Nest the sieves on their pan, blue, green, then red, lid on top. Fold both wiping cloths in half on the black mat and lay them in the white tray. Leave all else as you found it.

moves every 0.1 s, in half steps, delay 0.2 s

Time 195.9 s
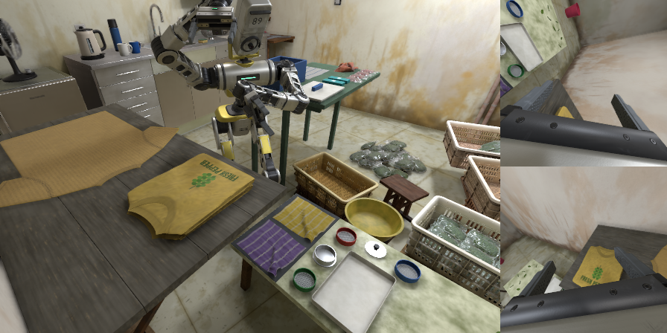C535 R467532461488546412401499513110e416548518 L513601461546531417479413456110e551608534

B505500483
B505500483
B505500483
B504499483
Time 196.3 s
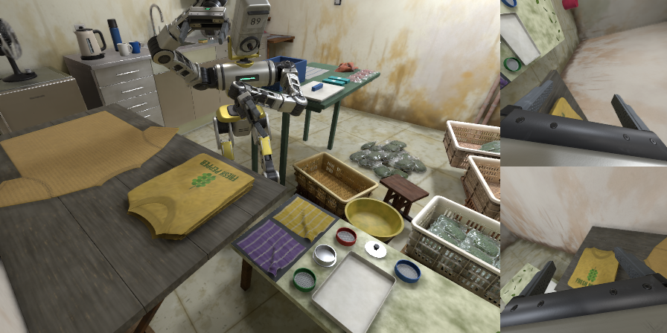C535 R460532460483546413402499518110e412548520 L506601457542531414477413458110e548608528

B504499484
B504500485
B504500486
B504500487
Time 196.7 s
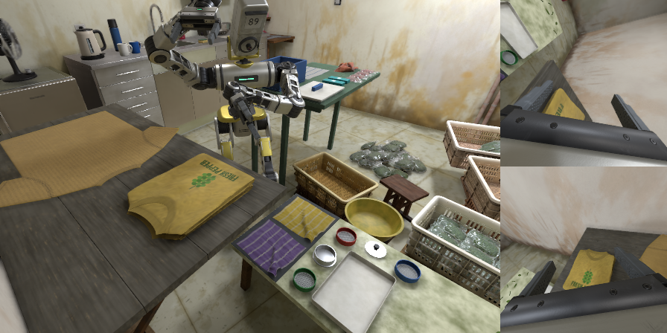C535 R453532460479546414403499523110e408548522 L499601455537530412475413459110e544608523

B503500488
B503500489
B502500491
B502500492
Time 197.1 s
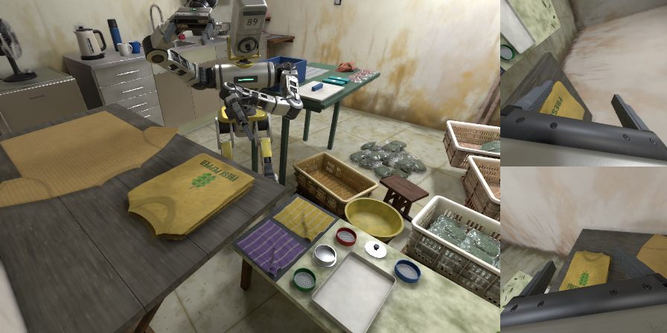C535 R448532460475546415404499527110e405548524 L494601453534531411473413460110e541608520

B502500494
B501500495
hold
hold
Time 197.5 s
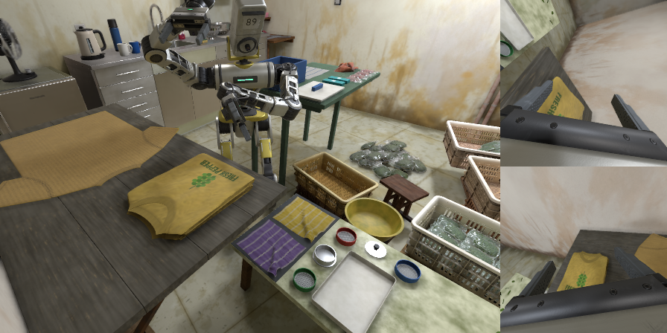C535 R445532460474546415404499529110e404548525 L491601452532531410472413460110e539608517

B501500499
hold
L500500500 B501500499
B500500498
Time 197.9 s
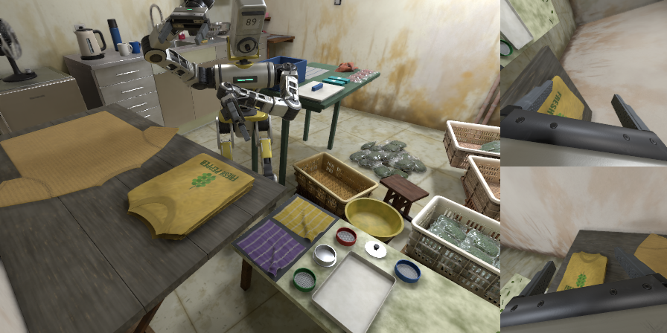C535 R445532460473546416405499530110e403548525 L490601452531531410472413461110e539608517

B500500497
B501500497
B501500496
B501500496
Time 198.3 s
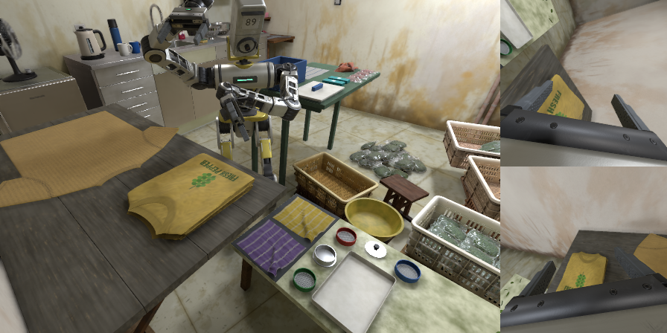C535 R444532460473546416405499530110e403548526 L489601452531531410472413461110e539608516

B501500495
B502500495
B502500494
B502500494
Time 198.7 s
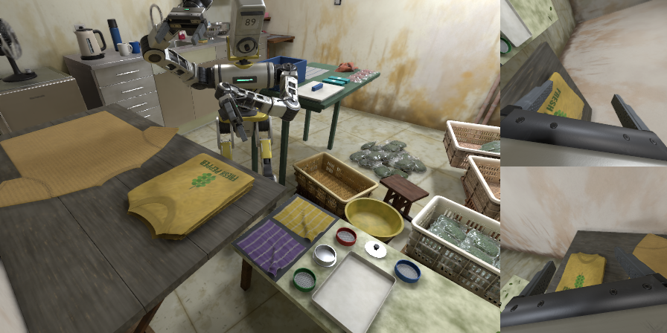C535 R442532460472546416405499532110e402548526 L487601451530531409471413461110e538608515

B502500493
B502500493
B502500493
B502500492
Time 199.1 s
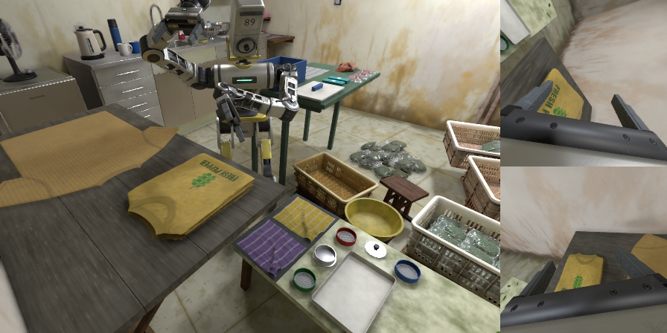C535 R439532460470546417406499533110e401548527 L484601450528531409470413462110e536608514

B502500492
B502500492
B502500492
B502500491
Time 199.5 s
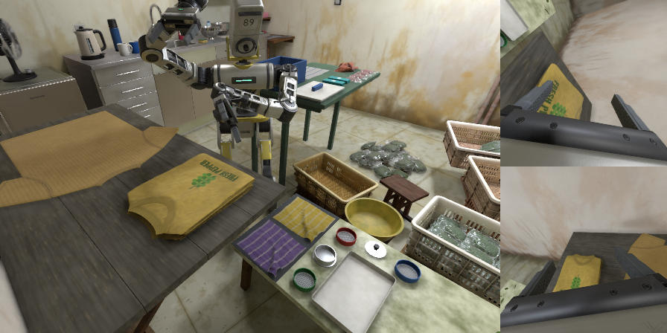C535 R436532460468546417407499536110e399548528 L481601450526531408469413462110e534608512

B502500491
B502500491
B503500491
B503500491
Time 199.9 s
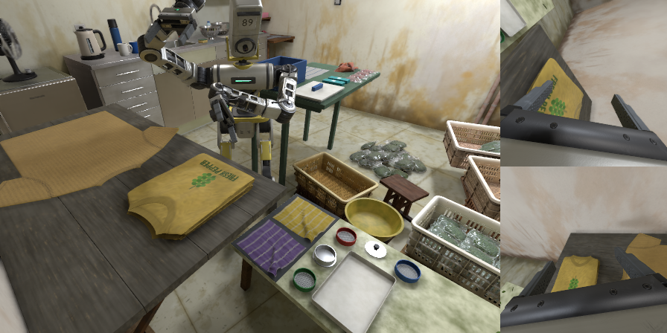C535 R433532461466546418408499538110e398548530 L477601449523531408468413463110e532608510

B502500491
B502500491
B502500492
B503500492
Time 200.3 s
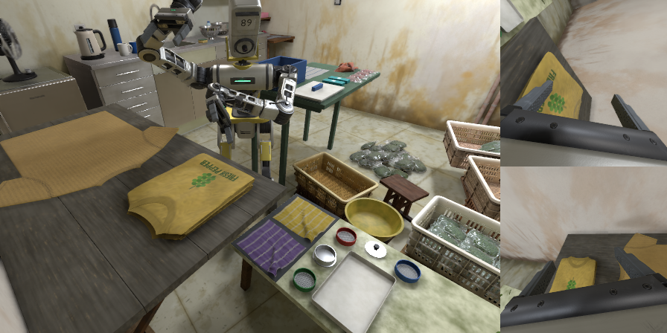C535 R429532461463546419409499541110e396548531 L473601448521531407467413464110e530608507

B502500492
B502500492
B502500492
B502500492
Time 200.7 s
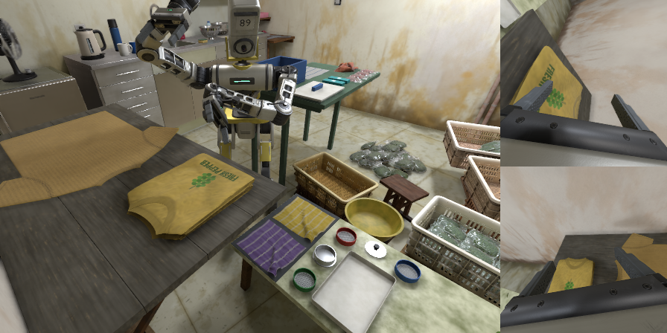C535 R426532462462546420410499543110e395548532 L470601448518531407467413465110e528608505

B502500493
B502500493
B502500493
B502500494
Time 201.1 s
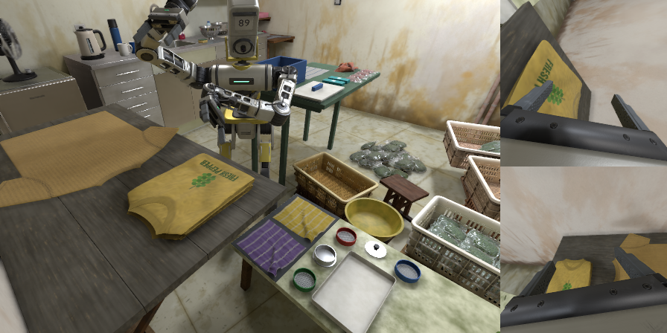C535 R423532462460546421411499545110e393548534 L466601447516531406466413466110e526608503

B501500495
B501500495
B501500495
B501500496
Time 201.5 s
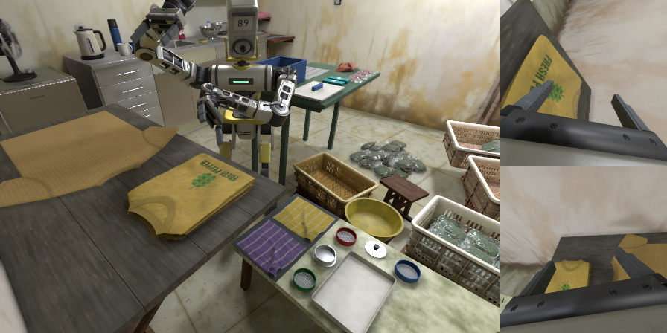C535 R421532463458546422411499547110e392548535 L464601447514531406465413466110e524608502

B501500497
B501500497
hold
B501500499
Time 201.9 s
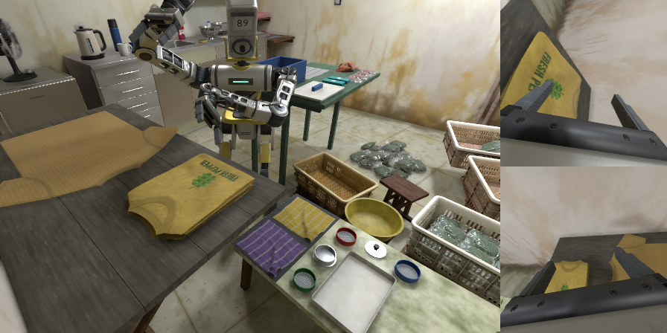C535 R419532463457546422412499548110e391548536 L462601447513531406465413467110e523608501

hold
B500500499
B501500493
B505500480
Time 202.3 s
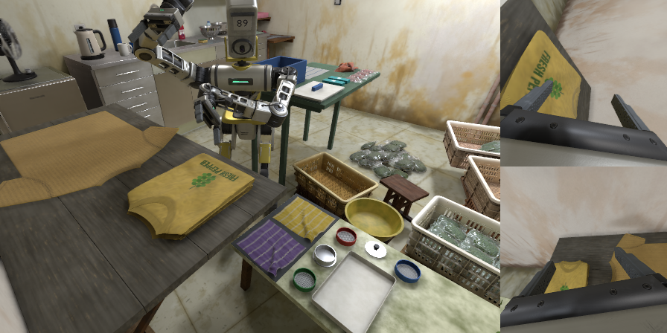C535 R419532463457546422412499548110e391548536 L462601447513531406465413467110e522608501

R498500500 B510500465
R496502499 L498502500 B513499452
L498500502 B516499441
R498500502 L496500501 B518499433
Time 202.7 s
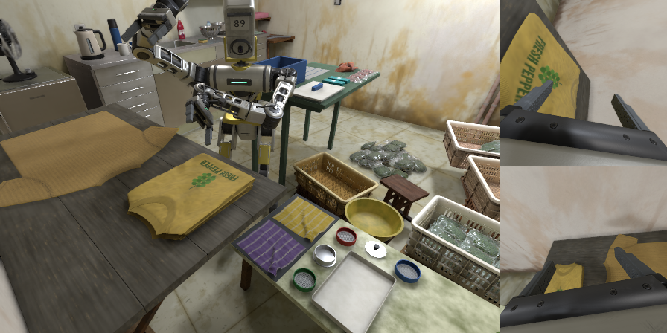C535 R409532466451546426416499554110e388548539 L451601446506531405462413470110e517608497

B519499429
B519499428
R500500502 B519499430
B517499436
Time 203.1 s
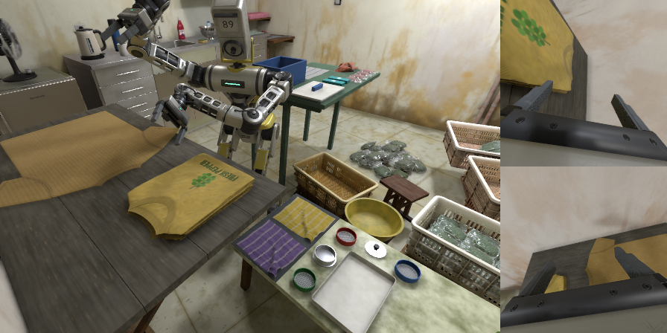C535 R384532477437546437429499570110e379548553 L421601449487531406457413478110e497608486

B515499445
B512499456
B508500469
R500500498 L502500498 B504500485
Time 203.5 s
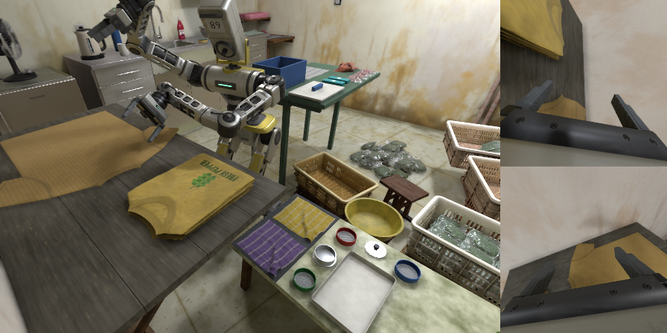C535 R364532492427546450443499582110e372548567 L395601457469531410453413486110e475608479

R503498496 L504498499
hold
hold
hold
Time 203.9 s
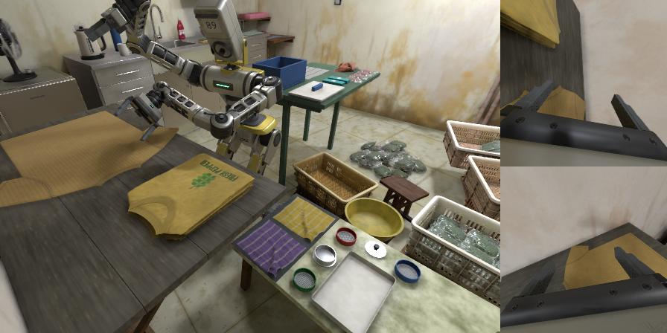C535 R360532495425546453446499584110e371548572 L390601459466531411453413488110e469608477

L502500498502502498500
L521496496513510496500
L542490492523518494500
L567490478530524491500
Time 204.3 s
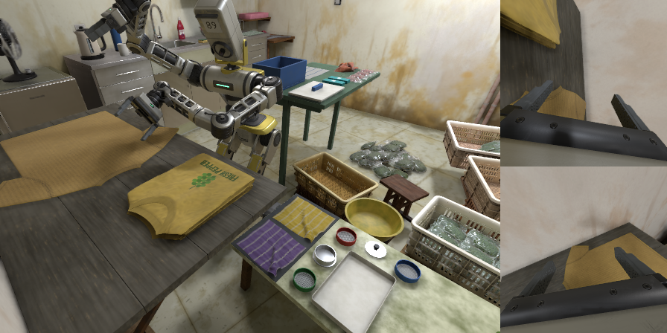C535 R360532495425546453446499584110e371548571 L390601459465533412452413487110e469608477

L585494469534528492500
L593498458529524495500
L593502450523516498500
L591506448518512499500
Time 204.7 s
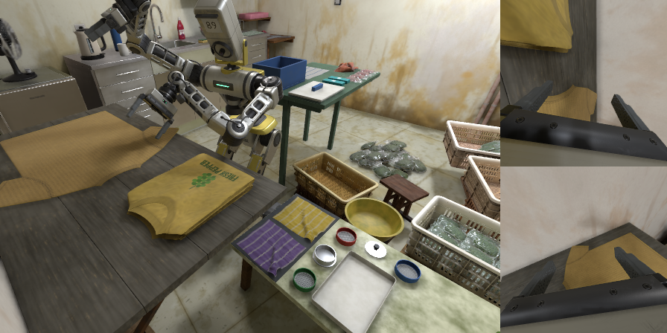C535 R360532495425546453446499584110e371548571 L403599455454551427445419479110e482611468

L593510448514508499500
L596514453512506500500
L598514455510506502500
L599514457508506501500
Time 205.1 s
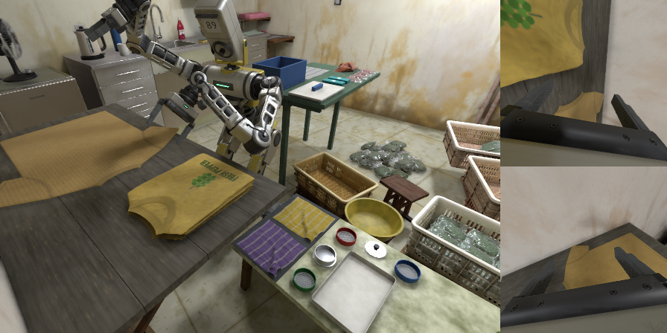C535 R360532495425546453446499584110e371548571 L424600444447561441442423473110e502616461

L599514461506504499500
L602516468504502499500
L605516473502502498500e604514523
L606514477502502498500e600512531
